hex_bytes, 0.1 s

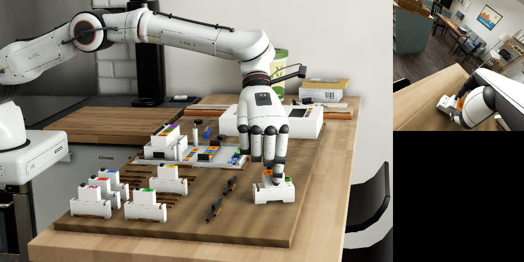R 154 461 1380, 1 100 -1, 6 -1 -100, 15, tips 22 39 176, 22 90 178, 9 62 95, -14 57 85, -30 58 76. Base. Camera 544, -1 25 97, 100 4 0

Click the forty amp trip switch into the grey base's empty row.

8028017B5800800800FF98008008008008008008018017E48018087E37F880B7EA800800800
